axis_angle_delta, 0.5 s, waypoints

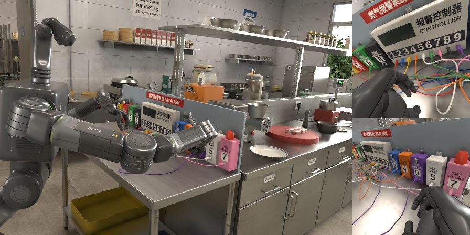R 576 18 133, -48 47 -74, 71 71 0, 14, tips 17 27 106, 17 67 108, 6 43 74, -10 40 66, -22 39 59. L 348 525 103, 19 -11 -98, -66 -75 -4, 25, tips 15 -27 124, 24 -67 125, 6 -67 125, -10 -40 66, -21 -39 60. Base. Camera 253 -1065 526, 24 95 -21, 97 -24 6

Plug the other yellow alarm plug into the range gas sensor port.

right position: 0.0 0.0 0.0; rotation: -0.20 -0.96 -0.20 0.1; gripper: 1.3; thumb: 0.0 0.0 0.0; index: 0.0 0.0 0.0; middle: 0.0 0.0 0.0; ring: 0.0 0.0 -0.1; little: 0.0 0.0 0.0
left position: -4.1 -4.3 -0.5; rotation: 0.01 -0.02 -1.00 26.4; gripper: 2.5; thumb: 0.0 0.0 -0.1; middle: 0.0 0.0 0.0; ring: 0.0 0.0 0.0; little: 0.0 0.0 0.0
base: 0.0 0.0 0.0
